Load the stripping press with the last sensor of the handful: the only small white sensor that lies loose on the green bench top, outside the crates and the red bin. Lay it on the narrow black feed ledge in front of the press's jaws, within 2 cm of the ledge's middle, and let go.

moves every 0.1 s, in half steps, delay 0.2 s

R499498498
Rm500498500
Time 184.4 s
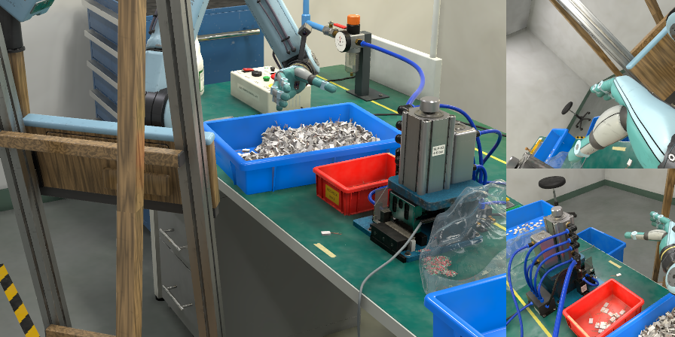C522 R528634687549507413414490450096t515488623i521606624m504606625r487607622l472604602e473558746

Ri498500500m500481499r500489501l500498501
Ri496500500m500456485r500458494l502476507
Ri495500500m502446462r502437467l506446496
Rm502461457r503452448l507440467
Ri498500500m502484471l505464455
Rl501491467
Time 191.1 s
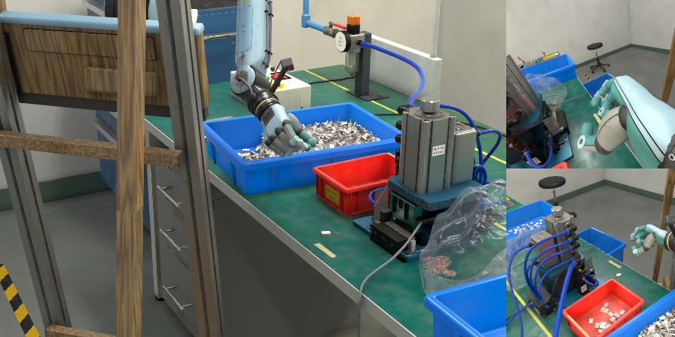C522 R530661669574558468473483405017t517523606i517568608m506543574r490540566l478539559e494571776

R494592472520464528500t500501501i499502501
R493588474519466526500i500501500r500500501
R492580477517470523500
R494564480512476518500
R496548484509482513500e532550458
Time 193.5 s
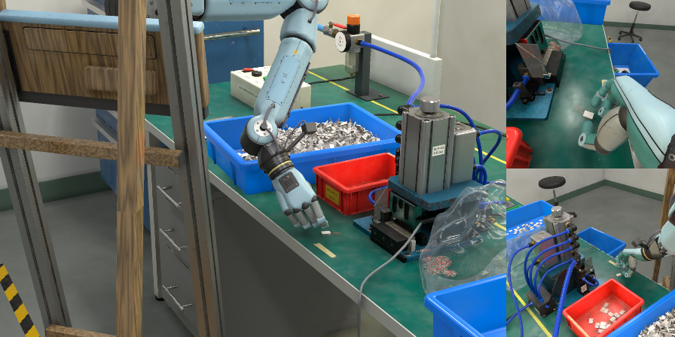C522 R536701658551585508516500401014t517527607i517567608m506543574r490540566l478539559e527595748

hold
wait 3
R499502498
R501506497
R502510495e497514504
R503510494e498516501
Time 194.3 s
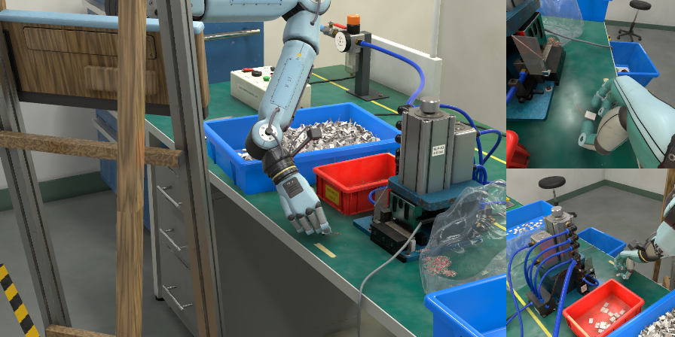C522 R537703657549587508516500401014t517527607i517567608m506543574r490540566l478539559e528596746

R502510495e500512500
R501510493
R499510494
R499510494
R500510496
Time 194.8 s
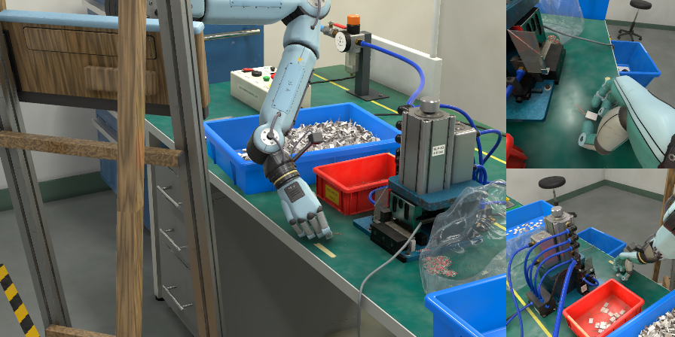C522 R538705656549587508516500401014t517527607i517567608m506543574r490540566l478539559e528599745

R498498501
Rt499500500
hold
hold
hold
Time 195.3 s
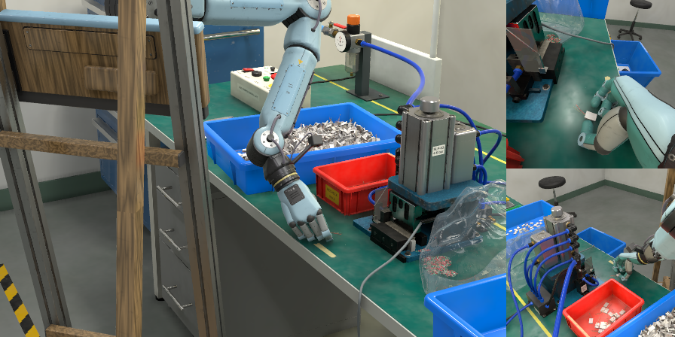C522 R538706656549587508516500401014t518527606i517567607m506543574r490540566l478539559e528600745

hold
Rt500502500i500498500
R500498500t500505500i500495500
hold
Ri500495500
R499498498498500501500t500502500i500495500
Ri500495500
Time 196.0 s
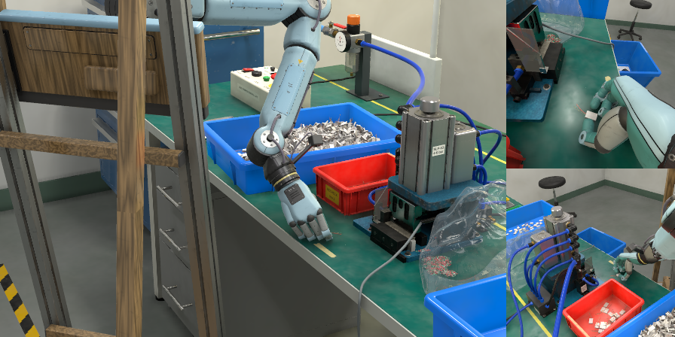C522 R538706656549587508516500401008t517530606i518564608m506543574r490540566l478539559e528599745

Rt500502500i500495500
R497498499501500502500t500503500i501495500
Rt500504500i501495500
Rt500499500i500499499
R500500500t500502498i500497497m500500499r500500498l501500499
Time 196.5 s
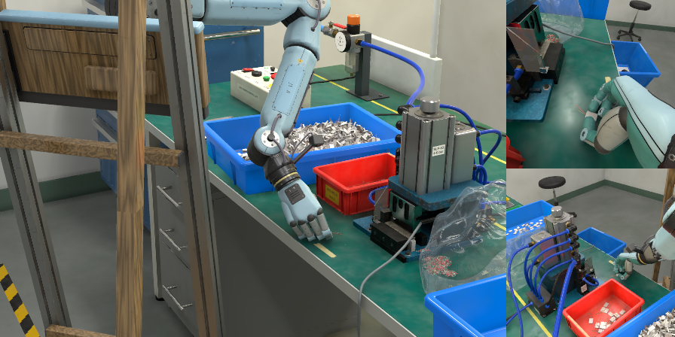C522 R538706656549587508516500401002t517533606i518557608m506543574r490540566l478539559e528599745

Rt501503498i501496497m500500497r500500497l501500497
Rt501504498m500500497r500500497
Rm500500497r500500497l500500497
Rm500500497r500500497
Rm500500497r500500497l500500498
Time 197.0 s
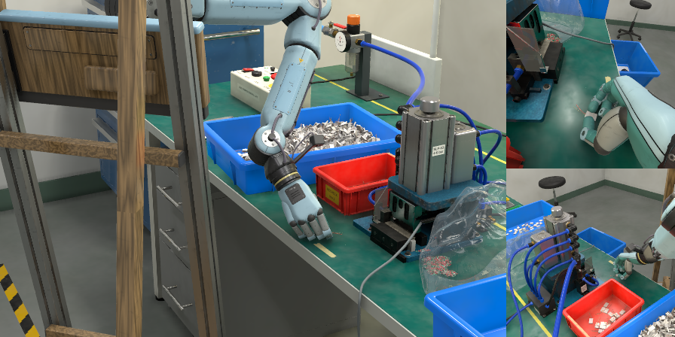C522 R538706656548587508516500401002t518533606i519557608m506543571r490540564l479539557e528599745

Rt499502499i500497499m500500497l500501498
R497492499m500501498r500501499
R497486499m500501500l500501500
R501476497500498500500m500500501
R503468494500492500500
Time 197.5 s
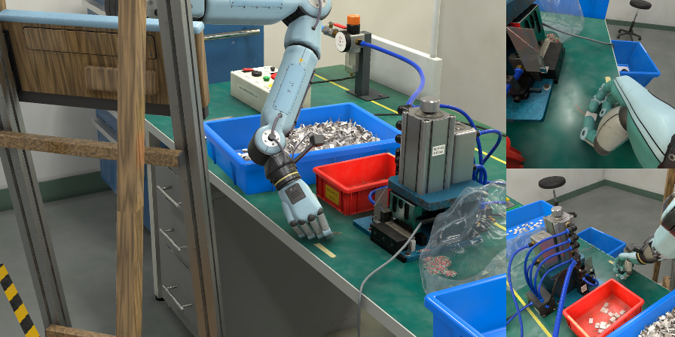C522 R538706656548587508516500401002t518534606i519557608m506544567r490540560l479540554e528598745

R513458482500484500500
R526452468500474500500
R543450450499466498500e534496441
R558454435500458500500e543502423
R572464427500454500500e544514408
